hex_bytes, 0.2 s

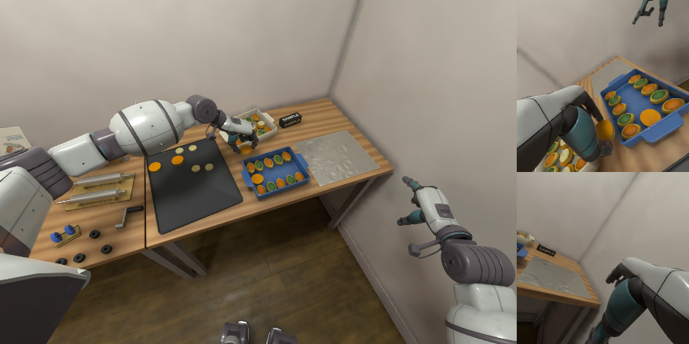R 480 583 317, 9 83 55, 14 -56 82, 86, tips 21 -14 152, 22 130 153, 9 54 93. L -57 616 583, 6 100 3, -93 7 -35, 25, tips 21 -30 153, 21 -96 155, 9 -54 84. Base. Head 9 53. Camera 1519, 0 80 60, 100 0 0

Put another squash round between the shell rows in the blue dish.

80080080080080080047680080080080080080080080080096A61981D83F8027F4EA5800800800800800800800800800800800800800800
